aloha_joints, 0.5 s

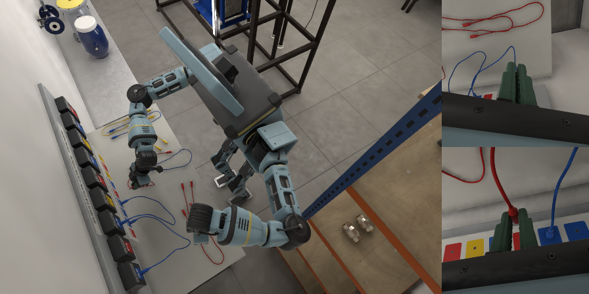R joints 104 13 -96 88 51 -76 82, 590 -8 927, 53 0 -85, 0 100 0, 11. L joints 129 71 -84 109 103 -106 16, 428 382 1139, 6 -4 -100, 43 91 0, 3. Torso joints 453. Base. Camera 452 580 2128, -24 -41 -88, -86 51 -1
[2.250, 1.231, -1.463, 1.900, 1.795, -1.843, 0.272, 0.02, 1.815, 0.219, -1.675, 1.533, 0.893, -1.329, 1.430, 0.10, 0.453, 0.000, 0.000, 0.000]

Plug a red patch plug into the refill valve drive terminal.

[2.249, 1.231, -1.463, 1.899, 1.795, -1.842, 0.272, 0.06, 1.806, 0.198, -1.667, 1.437, 0.899, -1.282, 1.365, 0.00, 0.453, 0.000, 0.000, 0.000]
